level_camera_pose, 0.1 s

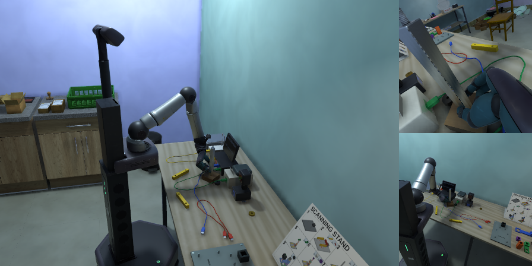R 94 1037 1661, 64 57 -50, -62 0 -79, 4, tips 14 34 124, 15 62 125, 6 44 67, -10 40 59, -21 40 54. Base. Camera 1096, 1 43 90, 100 -2 0
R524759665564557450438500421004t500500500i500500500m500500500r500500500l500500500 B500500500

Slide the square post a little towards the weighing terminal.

R524759667564558449438500422000t506532486i507467484m500500498r500501498l500500499
